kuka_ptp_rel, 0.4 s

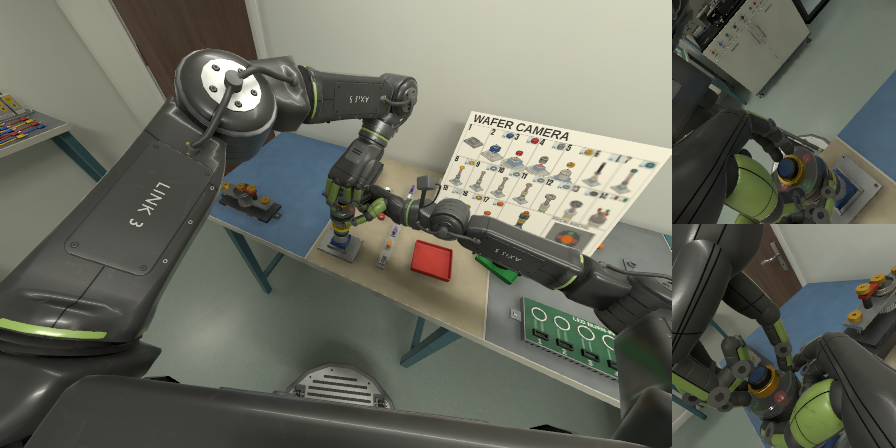R joints 58 45 -74 110 -108 19 -110, 465 21 149, -20 90 -39, 98 22 0, 34, tips 14 13 124, 14 81 125, 6 45 65, -10 42 58, -21 41 53. L joints 110 -9 -124 50 -44 115 11, 466 25 185, -2 2 -100, 79 -61 -3, 36, tips 15 -21 125, 24 -73 125, 6 -73 125, -10 -40 66, -21 -39 60. Torso joints 430. Base. Head 6 50. Camera 101 6 543, 63 7 -77, 10 -99 0

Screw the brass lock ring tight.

R: GRIP(19.4)
R: SET_thumb({thumb_x -0.9, thumb_y -1.3, thumb_z -0.4})
L: GRIP(11.7)
L: SET_thumb({thumb_x 1.1, thumb_y -13.3, thumb_z -3.7})
L: SET_index({index_x -0.8, index_y 5.3, index_z -1.2})
L: SET_middle({middle_x 0.0, middle_y 5.2, middle_z -1.9})
L: SET_ring({ring_x 0.0, ring_y 0.0, ring_z -2.8})
L: SET_little({little_x -0.2, little_y 0.0, little_z -2.1})
